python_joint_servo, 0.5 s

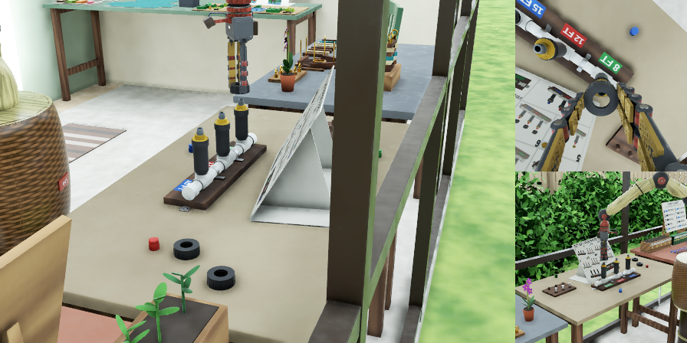R joints -26 23 29 77 0 51 3, 607 275 217, 0 0 -100, -39 92 0, 49. Torso joints 278. Base. Camera 797 -1336 633, -8 92 -38, 100 9 -1
arm.servo_j([-0.445, 0.402, 0.499, 1.347, -0.002, 0.896, 0.050])
arm.gripper.move(0.049)
torso.move(0.278)
base.move(0.000, 0.000, 0.000)

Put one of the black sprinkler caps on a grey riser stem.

arm.servo_j([-0.445, 0.414, 0.504, 1.342, -0.001, 0.878, -0.081])
arm.gripper.move(0.040)
